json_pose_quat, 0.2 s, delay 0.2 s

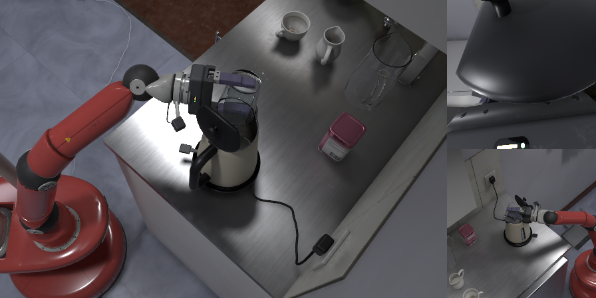R 661 77 1190, 99 -17 -2, -5 -18 -98, 76. Camera 538 -377 1935, 8 41 -91, 100 -6 6
{"arm": {"position": [0.661, 0.077, 1.190], "rotation": [0.400, -0.509, 0.500, -0.575], "gripper": 0.076}}

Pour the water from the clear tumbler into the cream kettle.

{"arm": {"position": [0.661, 0.071, 1.195], "rotation": [0.449, -0.448, 0.541, -0.552], "gripper": 0.066}}
